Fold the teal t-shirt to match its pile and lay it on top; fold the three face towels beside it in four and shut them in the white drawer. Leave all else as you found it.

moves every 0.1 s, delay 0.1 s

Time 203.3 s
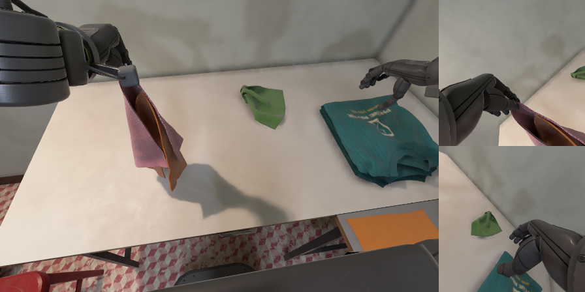C554 R594581346494598516469483594053t513506605i518572606m503572605r489572602l477574592e629559249 L459554332498591542505542409000t512464605i519457606m502459605r490462602l477460592e393506261 E491554

hold
hold
hold
hold
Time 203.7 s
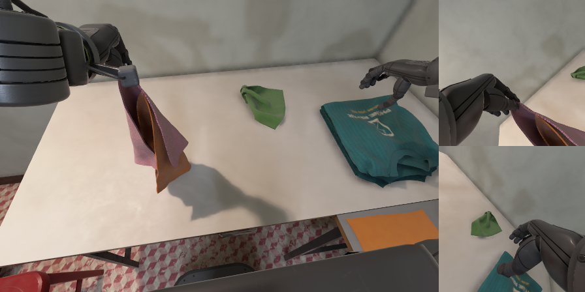C554 R594581346494598516469483594053t513506605i518572606m503572605r489572602l477574592e629559249 L459554332498591542505542409000t512464605i519457606m502459605r490462602l477460592e393506261 E491554

hold
hold
hold
R498500498r500499500l500501500
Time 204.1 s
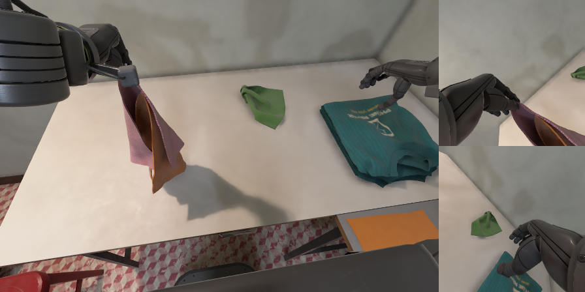C554 R594581346494598516469483594053t513506605i518572606m503572605r489572602l477574592e629559249 L459554332498591542505542409000t512464605i519457606m502459605r490462602l477460592e393506261 E491554

R491502495501497500500t500505500i500496500m500496500r500496500l500496500
R483505490501493500500l500496500
R471508484502488500500i500496500l500497499
R461511480502484501500t500507500i500497500m500498500
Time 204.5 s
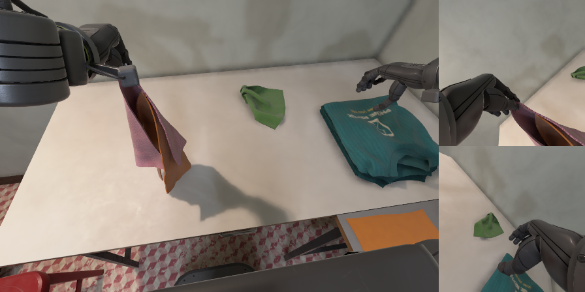C554 R590582344494598517465482592046t513510605i518569606m503569605r489569602l478569593e629559249 L459554332498591542505542409000t512464605i519457606m502459605r490462602l477460592e393506261 E491554

R454513477503482502500t500501500i500499500m500499500l499504498e499507495
R452514476503481502500t500499500l500501499
R452514475503480502500l500499500
R452514475502480502500
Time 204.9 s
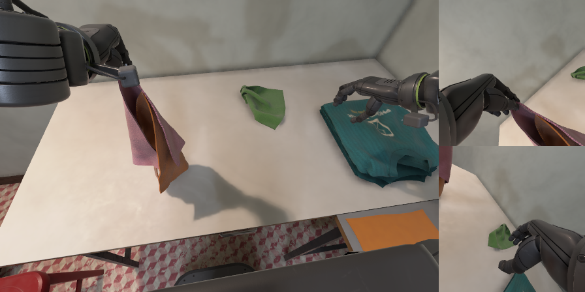C554 R575586337489598518447478582043t513512605i518568606m503567605r489568602l477571591e628561247 L459554332498591542505542409000t512464605i519457606m502459605r490462602l477460592e393506261 E491554

R452514475502480503500
R452514475502480503500
R452514475502480503500
R452515476502480503500
